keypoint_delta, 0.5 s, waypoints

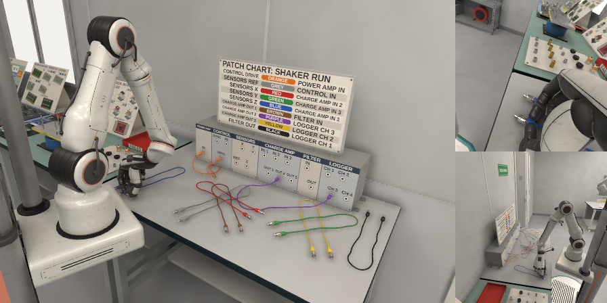R -377 708 1128, -22 96 -16, -68 -4 73, 0, tips 25 53 153, 26 81 155, 9 62 97, -14 57 86, -30 57 78. Base. Camera 705, 1 41 91, 100 -3 0

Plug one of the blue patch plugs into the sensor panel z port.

R500494500504500496497500503t501508497i501492496m500501492r500502494l500502495 B500500500
